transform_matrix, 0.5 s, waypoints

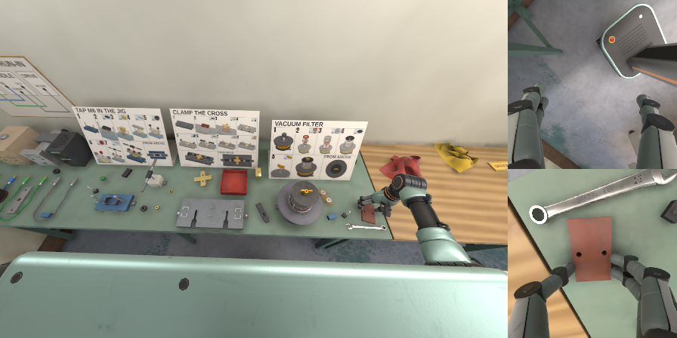R 409 -527 877, 0 0 -100, 28 96 0, 50, tips 0 -33 145, 12 33 147, -12 34 146. L 108 330 862, 0 0 -100, -64 -77 0, 126, tips 0 75 145, 12 -74 147, -12 -74 147. Base. Camera 120 2 1638, 54 2 -84, 3 -100 0
right matrix: -0.961 0.278 -0.001 0.409 0.278 0.961 0.002 -0.527 0.001 0.002 -1.000 0.877; gripper: 0.050; thumb: 0.000 -0.033 0.145; index: 0.012 0.033 0.147; middle: -0.012 0.034 0.146
left matrix: 0.766 -0.643 -0.001 0.108 -0.643 -0.766 0.000 0.330 0.000 0.001 -1.000 0.862; gripper: 0.126; thumb: 0.000 0.075 0.145; index: 0.012 -0.074 0.147; middle: -0.012 -0.074 0.147
base: 0.000 0.000 0.000

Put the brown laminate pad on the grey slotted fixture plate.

right matrix: -0.961 0.278 -0.001 0.409 0.278 0.961 0.002 -0.526 0.002 0.002 -1.000 0.877; gripper: 0.021; thumb: 0.000 -0.011 0.139; index: 0.012 0.014 0.142; middle: -0.012 0.014 0.142
left matrix: 0.766 -0.642 -0.001 0.108 -0.642 -0.766 -0.001 0.330 0.000 0.001 -1.000 0.862
